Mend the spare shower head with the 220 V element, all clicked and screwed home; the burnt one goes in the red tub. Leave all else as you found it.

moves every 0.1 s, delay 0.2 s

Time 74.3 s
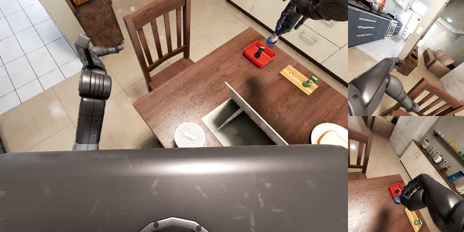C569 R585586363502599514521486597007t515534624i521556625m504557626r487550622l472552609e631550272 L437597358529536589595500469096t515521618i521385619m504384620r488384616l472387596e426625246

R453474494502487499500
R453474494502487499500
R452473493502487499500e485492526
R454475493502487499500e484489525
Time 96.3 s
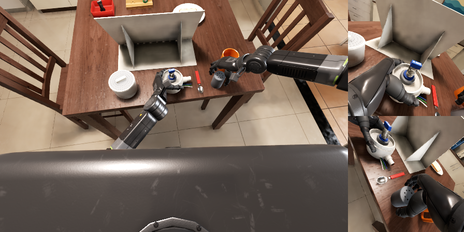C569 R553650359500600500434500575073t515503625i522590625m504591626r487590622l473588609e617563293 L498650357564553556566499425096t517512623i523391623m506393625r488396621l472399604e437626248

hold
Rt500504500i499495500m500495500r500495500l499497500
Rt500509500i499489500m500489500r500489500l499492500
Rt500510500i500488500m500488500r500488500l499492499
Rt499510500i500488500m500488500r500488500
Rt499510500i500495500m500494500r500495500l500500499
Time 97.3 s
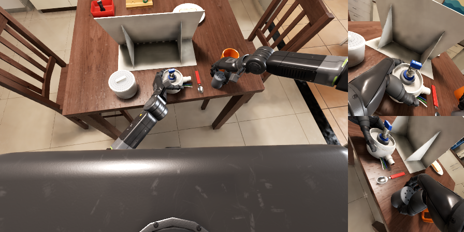C569 R553650359500600500434500575050t515512625i521578626m504578626r487575622l472579609e617564293 L498650357564553556566499425096t517512623i523391623m506393625r488396621l472399604e437626248

Rt504545484i499474494
R499493500i499471492m501482495r500496500l500496500
R499483500t503539487i499472493m501482495e503488500
R499468501t502534490i499476495m501484496e507484496
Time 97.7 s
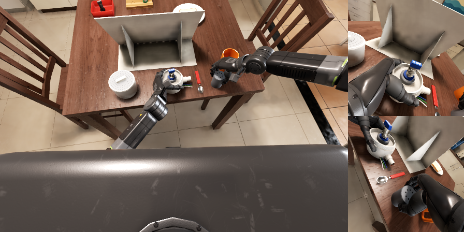C569 R553650359500600500434500575046t516517624i521578625m503578626r487573622l472575609e617564293 L498650357564553556566499425096t517512623i523391623m506393625r488396621l472399604e437626248

R499454501t502528493i499480496m501487497e510480493
R496447500t501523495i499483497m501489498e510477493
R492443500500501500500t500519497i500485498m501490498
R481448499t500516497i500487498
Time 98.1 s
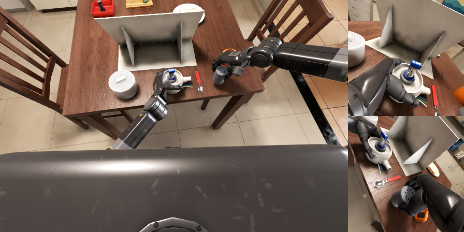C568 R553638359500600500434500575047t516516624i521578626m503578626r487569622l472571609e620558291 L498650357564553556566499425096t517512623i523391623m506393625r488396621l472399604e437626248

R468455499t500516497m501491498
R456468498499501500500i499489498
R449480498t501523496i499486498m501491498
R444490498t502529494i499484497m501489497e470498532
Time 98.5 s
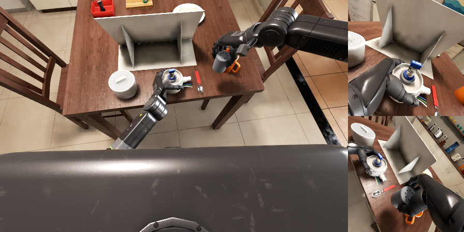C568 R545616359500600500434500576048t515514624i522577626m503577626r487569622l472571609e620550292 L498650357564553556566499425096t517512623i523391623m506393625r488396621l472399604e437626248

R442496497500501500500t502531493i499482496e465500533
R442499497e461504532
R443500497t502530493e460505529
R446506497e459507526
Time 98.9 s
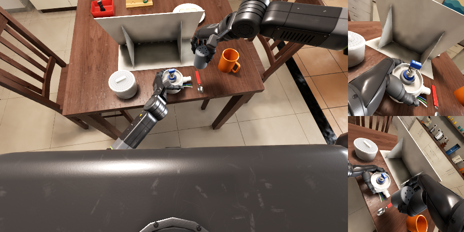C568 R523611358500600500436500577047t515514624i521576626m504577626r487569622l472571609e608549305 L498650357564553556566499425096t517512623i523391623m506393625r488396621l472399604e437626248

R452516498501501500500t503528494i499483497
R466526498
R485530499t502526495i499485497
R497530499
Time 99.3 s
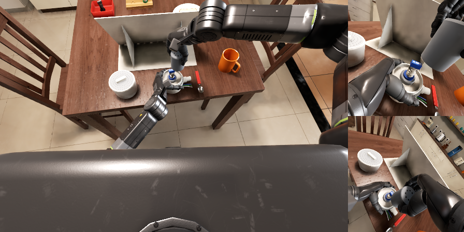C569 R501614357500600500436500577047t515514624i521576626m504577626r487569622l472571609e591553316 L498650356564553556566499425096t517512623i523391623m506393625r488396621l472399604e437626248

R501527499t502524495m501490497
R500519500
hold
Rt501525495
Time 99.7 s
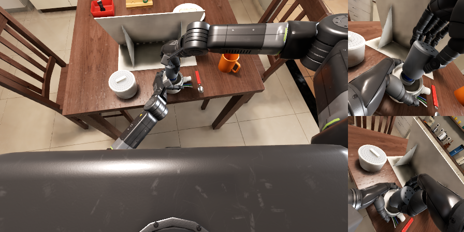C569 R497626356500600500437500577047t515514624i521576626m504577626r487569622l472571609e587561317 L498650356564553556566499425096t517512623i523391623m506393625r488396621l472399604e437626248

R500499500t501526495
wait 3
R501499500
hold
hold
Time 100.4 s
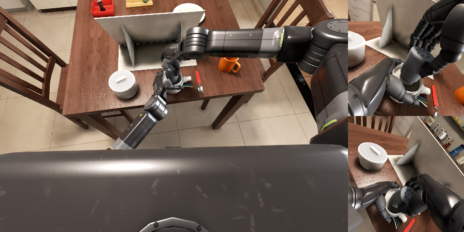C569 R497629356500600500437500577047t515514624i521576626m504577626r487569622l472571609e586563316 L498650356564553556566499425096t517512623i523391623m506393625r488396621l472399604e437626248

hold
R499503500
R498507500e497501501
R499508499
R499507500
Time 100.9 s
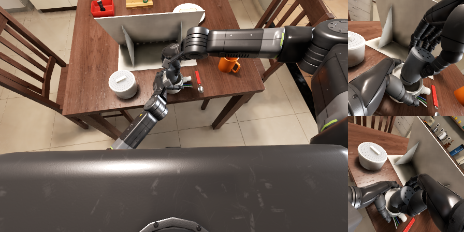C569 R497629356500600500437500577047t515514624i521576626m504577626r487569622l472571609e587563316 L498650356564553556566499425096t517512623i523391623m506393625r488396621l472399604e437626248

R499507500
R499507500
hold
hold
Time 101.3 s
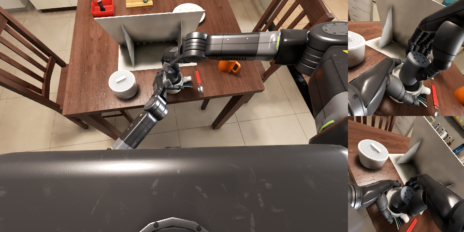C569 R496633356500600500437500577047t515514624i521576626m504577626r487569622l472571609e586564316 L498650356564553556566499425096t517512623i523391623m506393625r488396621l472399604e437626248

hold
R500502500
R500505500
R500507500
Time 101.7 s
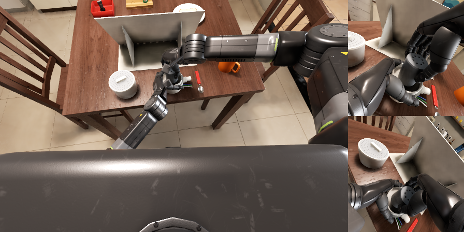C569 R496634356500600500437500577047t515514624i521576626m504577626r487569622l472571609e585565316 L498650356564553556566499425096t517512623i523391623m506393625r488396621l472399604e437626248

R500508499t503527495i499485497
R500511499t503528494i499485497
R500513499t503529494i499484497
Rt502530494m500490498
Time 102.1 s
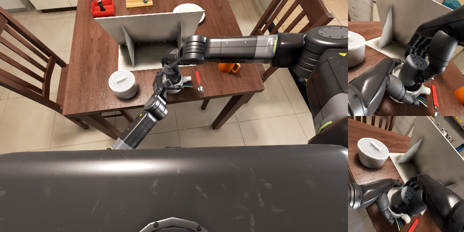C568 R496635357499600501437499577047t515514624i521576625m504576625r487569622l472571609e585566316 L498650357564553556566499425096t517512623i523391623m506393625r488396621l472399604e437626248

Rt502533492i499483496m500490498
R500508499
R500504499
R500501499t503533492m501489498
R500499499
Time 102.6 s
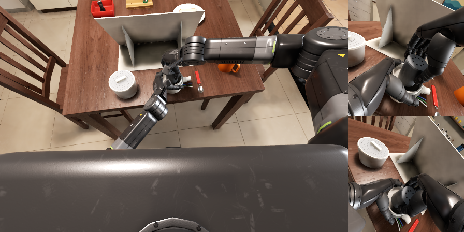C568 R496635357500600501437499577047t514513624i521575625m503576625r487569622l472571609e585566316 L498650357564553556566499425096t518512623i523391623m506393625r488396621l472399604e437626248

Rt503531493m501489498
Rt503529494i500483497
Rt502527494i500484497
Rt502526495i499485497m501490498
R499499500t502524496i499486498
Rt502523496m501491498
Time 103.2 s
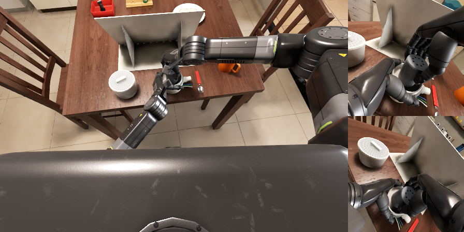C569 R497635356500600501437499578047t515514624i522576625m503576625r487569622l472571609e585566316 L498650356564553556567499425096t518512623i523391623m506393625r488396621l472399604e437626248

R499498500
R499497499i499487497
R499496499
hold
Rt502525495i499485497
hold
Rt502526495m501489498
R499497500t501520497i499488498m500492498 Lt494493501i498510503m500504500r501505501
R499498500t500507500i500496500m500497500 L499501500t498498500i499503501m500501500r500502500
R500499500t500499500i500501500m500501500r500501500l500501500 L499500500t500501500i500499500m500499500r500499500
Rt500499500i500501500r500502500l500502500 L499499500t500501500i500499500m500499500r500499500l500499499
R500497499t500499500i500502500m500502500r500503500l500503500 Lt500501500i500499499m500498499r500498500l500498499
R500486499t500498500i500502500m500503500r500503500l500503500 Lt499500500i500500499m500497498r500497500l500497498
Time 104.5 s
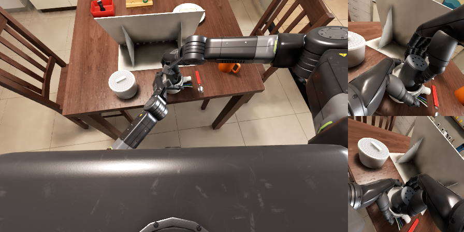C569 R496635356500600500437499577050t514512625i521577626m503577626r487570622l472571609e585566316 L498650356563553556567499425096t518515622i523388622m505392625r488395621l472399604e437626247

R499473500t500496500i500506500m500506500r500507500l500507500e503483503 Lt498503499i500495496m500494496r500494498l500495497
R495463499503501502500t501495500i500508500m501508500r500514500l500515500e504480503 Lt497510494i499490492m499490493r500490494l500491494
R488461497506501504500t501497500i500506500m501505500r500513500l500513500 L499500500501500499500t497511492i499490493m499491494l500487490
R473473495509500507500 L498502499504500496500t496507494i498495497m499495497r499493495e496500498
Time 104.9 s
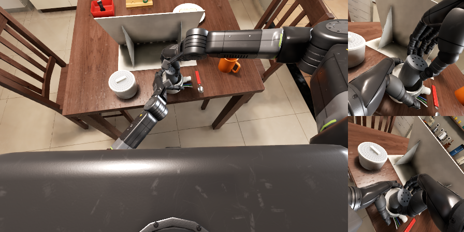C569 R496628356499600501437499578058t514509625i521581626m503582626r487575622l472577609e586563316 L498650356563553556567500425096t518519621i523386619m505387622r488390620l472397603e437626247

R459487494510500508500t500501500 L497505498507500492500t499501498i499500501m499500500e494500494
R450497493509500509500 L496506498509500490500t500497501i499504503l499496497e500501489
R448499493509500508500 L496505498508500491500
R448500493505500505500 L498504497505500494500
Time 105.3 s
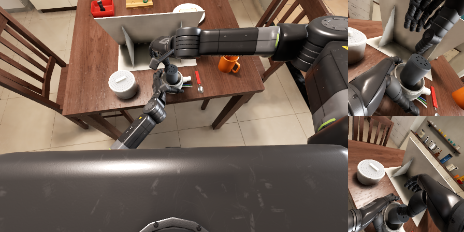C569 R483618355489599513438483577064t515507625i521586626m504586626r487586622l472588609e583562318 L497651356567544560567500425096t515527615i521379615m504381618r487382614l473388596e436626246

R450499495500500501500e453508506
R449499496496500498500e446496507
R449501496493500495500e443491505
R451507496491500493500e441501498
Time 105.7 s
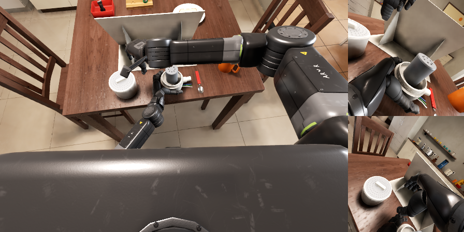C569 R461618353484597517439477576063t515508625i521586626m504586626r487586622l472588609e565569320 L496652356570536562567500425096t515524616i521382617m504382618r487381614l472385594e439627242

R456515497491500492500e443510490
R472522498492500492500 L501498500
R488525499494500493500
R498517500497500496500
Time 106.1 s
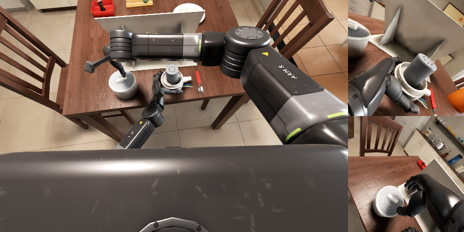C569 R444622351493600506438491578063t515508625i521586626m504586626r487586622l472588609e541569319 L497652356570536562567500425096t515524616i521382617m504382618r487381614l472385594e439627242

R501505500499500499500
hold
hold
hold
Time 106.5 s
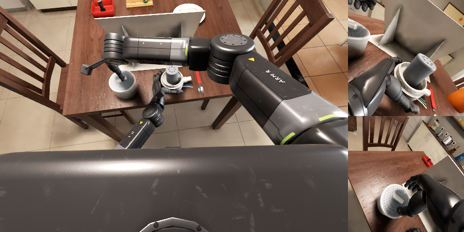C569 R440629351500600500437501578063t515508625i521586626m504586626r487586622l472588609e533571317 L497652356570536562567500425096t515524616i521382617m504382618r487381614l472385594e439627242

hold
R502499499
hold
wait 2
R501505500t500502500i500498500m500497500r500497500l500497500
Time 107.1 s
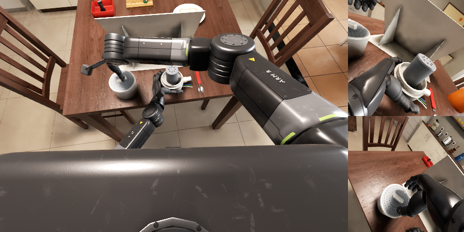C569 R441629351500600500438500578063t515508625i521586626m504586626r487586622l472588609e534571317 L497652356570536562567500425096t515524616i521382617m504382618r487381614l472385594e439627242

R500512500t500508500i500493500m500491500r500492500l500492500
R500515499t500512500i500489500m500488500r500488500l500488500
R500513499t500511500i500488500m500487500r500488500l500489500
R501510500t500510500i500489500m500494500r500493500l500490500
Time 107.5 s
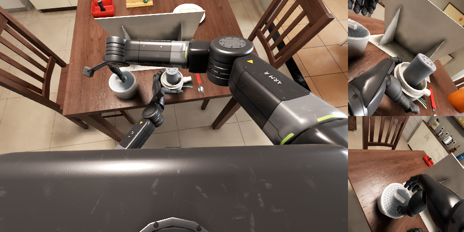C569 R441633351500600500438501578054t515512625i521581626m504580626r487581622l472583609e533573316 L497652356570536562567500425096t515524616i521382617m504382618r487381614l472385594e439627242

R501508500t500503500i500494500m500494500r500494500l500496500
R500506499t500503500i500496500l500497500
R500506499t500501499i500497499m500498499
R501506500t500510498i500494499m500497499
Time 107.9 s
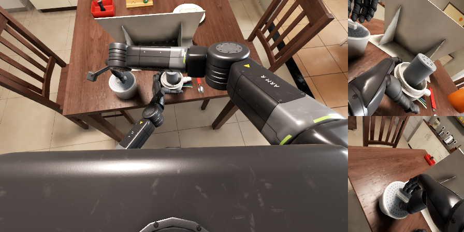C569 R440637351500600500437500578033t515522625i521569626m504570626r487571622l472572609e532575315 L497652356570536562567500425096t515524616i521382617m504382618r487381614l472385594e439627242

R501506500t500501500i500499500m500499500
Rt500506499i500498499m500498499
R501501499t500498501i500503500m500501500
hold
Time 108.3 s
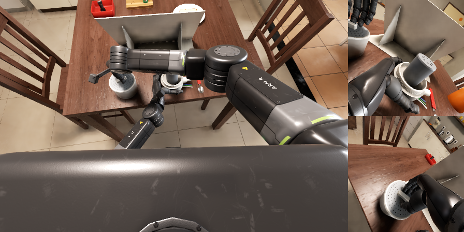C569 R440640351500600500438500578024t515528623i521565625m504567625r487569622l472571609e532577314 L497652356570536562567500425096t515524616i521382617m504382618r487381614l472385594e439627242

Rt500497501
Lt492501500i500508505m500508506
Rt500496501 Lt486494503i500518506m500516505
Lt487485506i501520506m500519504
Rt500495501 Lt494480506i500520505m500520502
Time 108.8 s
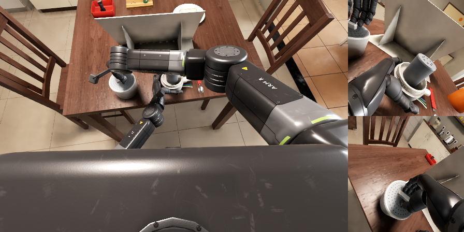C569 R440640351500600500437500578025t515528624i521568625m504568625r487569622l472571609e532577314 L497652356570536562567500425096t511525616i521386619m504385621r487381614l472385594e439627242

Lt501474507i500508504m500517502
Lt502466505i499516502m500517501
Rt499495500 Lt502463505i499518501m500519499
Rt499495500 Lt504459505m500520499
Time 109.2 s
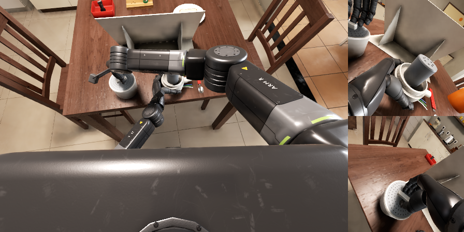C569 R440640351500600500437500578026t515527624i521568625m504568625r487569622l472571609e532577314 L497652356570536562567500425096t502514620i522398624m504401624r487381614l472385594e439627242

Lt504461505m500521499
Rt500496501
Rt500502500m500499500 Li500519502
Rt501508499i500497500m500498500
Rt501513497i499495499m500497499
Rt500501500i500501500m500501500
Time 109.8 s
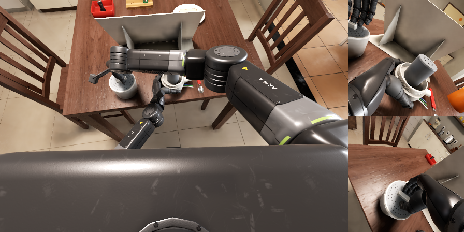C569 R440640351500600500437500578029t515524624i521568625m504568625r487569622l472571609e532577314 L497652356570536562567500425096t502512621i521398623m504400625r487381614l472385594e439627242

Rt500495501
Ri500504501
Rt500495501 L502499500
Rt500495501i500503501
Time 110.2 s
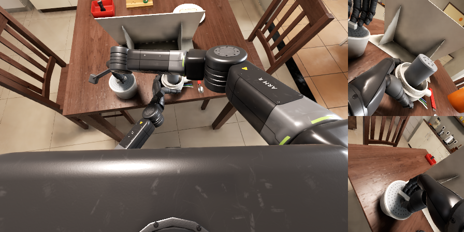C569 R440640351500600500437500578022t515530623i521566624m504567625r487569622l472571609e532577314 L497652356570536562567500425096t502511621i522398623m504400625r487381614l472385594e439627242

hold
Rt500496501i500503501
Rt499496501
Rt500503500i500496500m500496500r500494500l500495500
Rt500504500i500495500
Rt500505500m500495500r500494500l500494500
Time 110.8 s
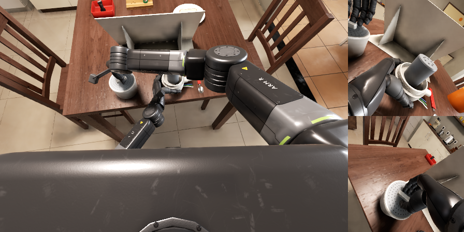C569 R440640351500600500437500578027t515526624i521568625m504568625r487569622l472571609e532577314 L497652356570536562567500425096t502511621i522398623m504400625r487381614l472385594e439627242

Rt500505500i500494500m500495500r500494500l501494500
Rt500504500i500494500m500495500r500494500l501494500
Rt500505500i500493499m500495500r500494499l500494500
R502501499t500505500i500492499m500495500r500494499l500494500
